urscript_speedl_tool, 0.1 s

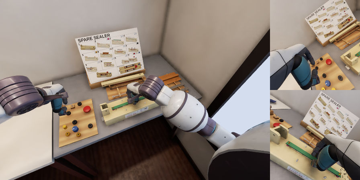R -11 595 447, -4 100 2, -43 -4 90, 11, tips 21 43 153, 33 75 155, 9 74 154. L -322 480 321, 1 100 -1, 32 -1 -95, 8, tips 24 -38 133, 26 -79 135, 9 -54 93. Base. Head -24 48. Camera 1497, 0 75 66, 100 0 0

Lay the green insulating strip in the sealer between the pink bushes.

speedl(in_tool([0.000, 0.000, 0.000, 0.00, 0.00, 0.00]), a=5) # right
rq_move(255) # right
set_thumb([0.000, -0.050, 0.020]) # right
set_index([0.000, 0.030, 0.010]) # right
set_middle([0.000, 0.030, 0.010]) # right
speedl(in_tool([0.000, 0.000, 0.000, 0.00, 0.00, 0.00]), a=5) # left
rq_move(241) # left
set_thumb([0.000, 0.000, 0.000]) # left
set_index([0.000, 0.000, -0.010]) # left
set_middle([0.000, 0.000, 0.000]) # left
set_base([0.000, 0.000, 0.00])
set_head([0.00, 0.00])
